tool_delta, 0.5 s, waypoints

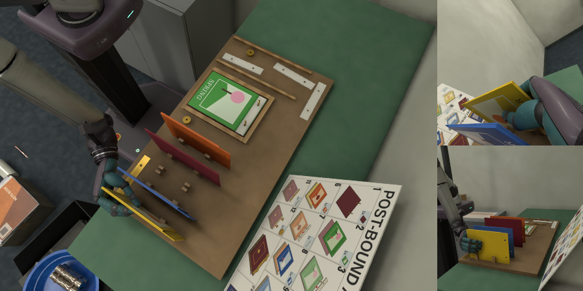R -228 596 64, 83 17 -53, -54 0 -84, 1, tips 15 39 124, 21 54 125, 5 54 125, -12 55 121, -28 54 109. Base. Camera 702, -4 94 34, 100 4 0

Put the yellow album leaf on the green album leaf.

R545499492500500500499t501514495i499493497m500497499r499498500l501499500 B500500500
